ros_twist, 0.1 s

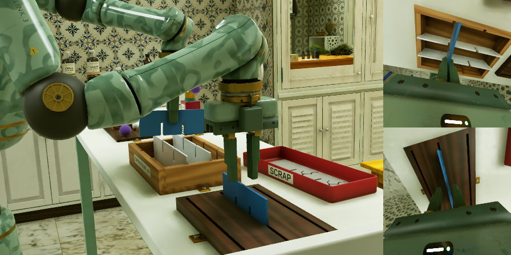R 371 -427 86, 0 0 -100, 97 -22 0, 26. L 455 -66 125, -8 1 -100, -23 -97 1, 3. Base. Camera -95 -1006 311, 53 83 -19, 84 -55 -5

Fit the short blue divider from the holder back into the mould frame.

right_twist: {linear: {x: 0.010, y: -0.001, z: -0.112}, angular: {x: 0.00, y: 0.00, z: 0.00}}
right_gripper: {position: 0.026}
left_twist: {linear: {x: -0.002, y: 0.007, z: -0.091}, angular: {x: 0.00, y: 0.00, z: 0.00}}
left_gripper: {position: 0.000}
cmd_vel: {linear: {x: 0.000, y: 0.000}, angular: {z: 0.00}}
